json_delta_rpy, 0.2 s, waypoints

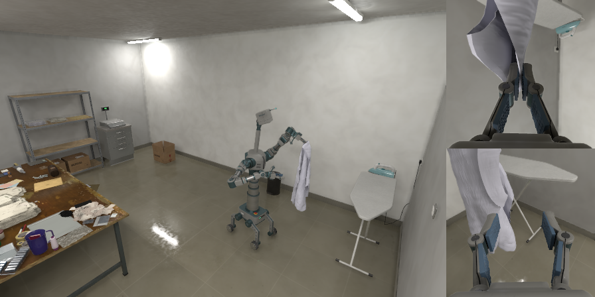R 506 -155 1114, 63 76 -17, 77 -64 -1, 58. L 568 133 1433, 63 53 -57, -64 77 1, 2. Base. Camera 1698 -2050 2205, -70 63 -34, 67 74 0

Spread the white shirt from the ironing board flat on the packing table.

{"right": {"position": {"x": 0.9, "y": 5.0, "z": -13.4}, "rotation": {"roll": 0.0, "pitch": 0.0, "yaw": 0.5}}, "left": {"position": {"x": 3.9, "y": -2.9, "z": -1.0}, "rotation": {"roll": 0.1, "pitch": 0.0, "yaw": -2.8}, "grip": 0.03}, "base": {"forward": -0.1, "left": -0.1, "turn_left": 0.0}}
